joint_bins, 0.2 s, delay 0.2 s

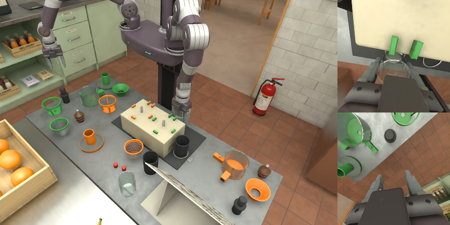R joints 27 48 20 80 0 32 -92, 460 -396 195, -1 0 -100, 90 -43 -1, 62. L joints 54 44 48 112 0 -25 -49, 173 342 88, 1 1 -100, 8 -100 -1, 71. Torso joints 856. Base. Camera 851 843 903, -55 -48 -68, -68 73 4

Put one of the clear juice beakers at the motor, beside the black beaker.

128 128 128 128 128 128 128 168 124 130 128 126 128 128 132 165 128 128 128 128
